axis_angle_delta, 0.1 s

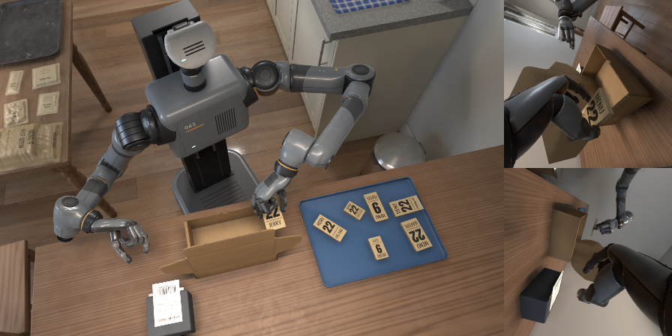R 378 -366 147, 94 3 -34, 2 99 14, 20, tips 17 22 124, 26 71 125, 6 44 75, -13 40 67. L 461 25 155, 52 -8 -85, 13 99 -2, 33, tips 16 -13 123, 26 -79 125, 6 -45 64, -13 -42 57. Base. Camera 786 -188 1147, -43 21 -88, 48 87 -3

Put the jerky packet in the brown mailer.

right position: 0.0 0.0 0.0; gripper: 1.9; thumb: 0.0 0.0 0.0; index: 0.0 0.0 0.0; middle: 0.0 0.0 0.0; ring: 0.0 0.0 0.0
left position: -0.7 -4.8 -2.0; rotation: 0.14 0.94 -0.30 1.7; gripper: 1.7; thumb: 0.1 -1.0 -0.1; index: -0.1 1.1 -0.1; middle: 0.0 0.0 0.0; ring: 0.0 0.1 0.0
base: 0.0 0.0 0.0
